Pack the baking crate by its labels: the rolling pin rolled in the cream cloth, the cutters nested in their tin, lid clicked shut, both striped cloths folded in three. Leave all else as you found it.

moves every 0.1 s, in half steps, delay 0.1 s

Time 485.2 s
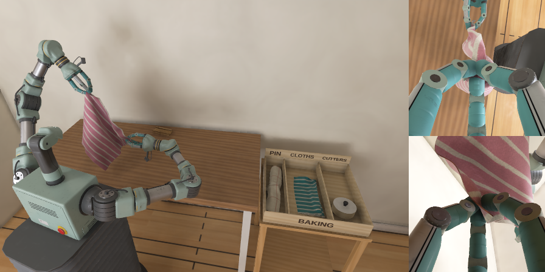C533 R393696544403494522494414450000t500496648i510508647m495505648e478708467 L354624547556582489535465413000t500505647i504496647m489493646e284631533

R545468484491500461500 L477528501497502495500
R545466484493500461500 L479532501497502493500
R543462483493500461500 L481532502498500491500
R542460485491500461500 L481534502498500491500
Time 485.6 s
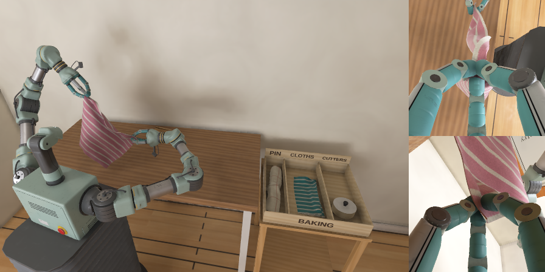C533 R401692542404517522475415455000t500496648i510508647m495505648e481693464 L351630548558580489534463413000t500505647i504496647m489493646e278638537

R541456485491500461500 L482536500498500491500
R538456486491500461500 L482536500498500491500
R536454486491498461500e481414504 L482538500498500491500
R534452485491498461500 L484536500498500491500
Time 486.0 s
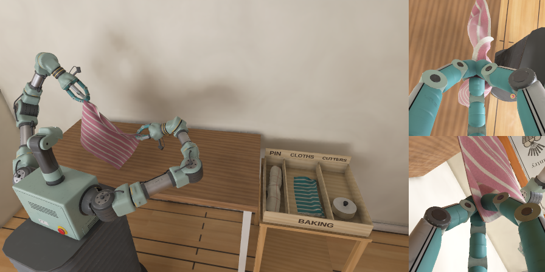C533 R409686540410539520456420459000t500496648i510508647m495505648e480680462 L348636548562577488532461414000t500505647i504496647m489493646e272646541

R532450485491500461500 L485538501498500491500
R528450486491500461500 L488538499498500491500
R526450488491500459500 L490538500
R521450489491500459500 L492538498498500491500
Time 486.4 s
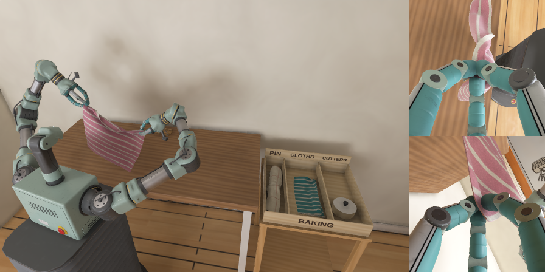C533 R415679538421559517439430463000t500496648i510508648m495505648e477665462 L345643549566574487530458414000t500505647i504496647m489493646e266655544

R517450490493498459500 L494536499498500491500
R511452490493496461500 L495536497498500489500
R508452492495492462500 L497536497499500487500
R506452491495490462500 L499536496497500487500
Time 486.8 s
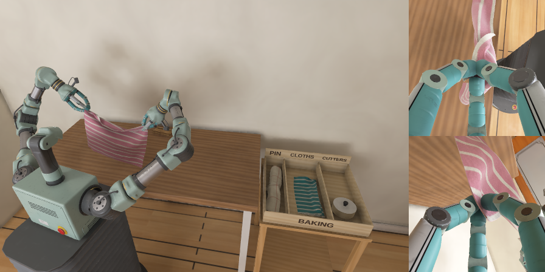C533 R419671536437577514425445465000t500496648i510508648m495505648e469652464 L345649549570570487528456415000t500505647i504496647m489493646e262663546

R504450491495488462500 L501536496497500485500
R504450491496490464500 L503532495497502487500
R502464492498492475500 L503522495498500489500
hold
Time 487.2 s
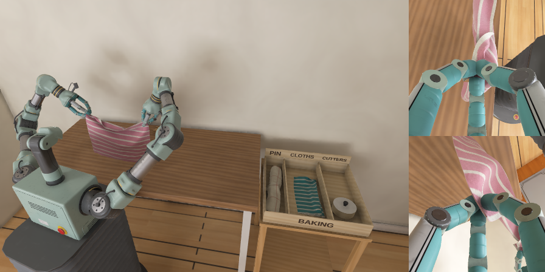C533 R421664535455589508416461461000t500496648i510508648m495505648e459640467 L345656549575564486525453415000t500505647i504496647m489493646e258672547

hold
hold
R503498497
hold
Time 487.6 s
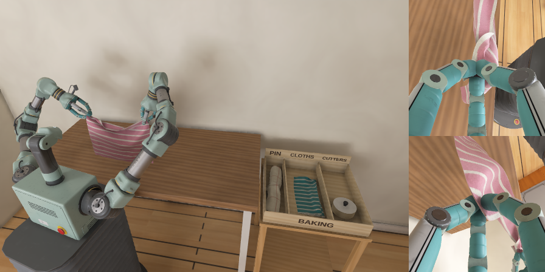C533 R421661535460591507415466460000t500496648i510508648m495505648e456637467 L345657548577562486523452416000t500505647i504496647m489493646e257674547

L499498498
hold
R499498496
R501498494
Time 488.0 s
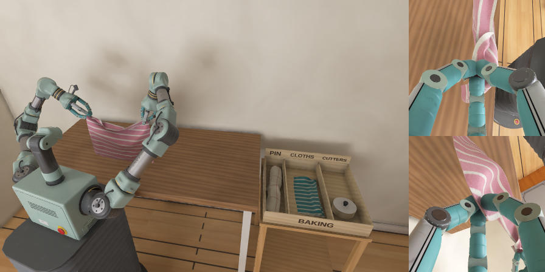C533 R421661535460591507415466460000t500496648i510508648m495505648e456637467 L345657548577562486523452416000t500505647i504496647m489493646e257674547

L503498497
hold
hold
hold
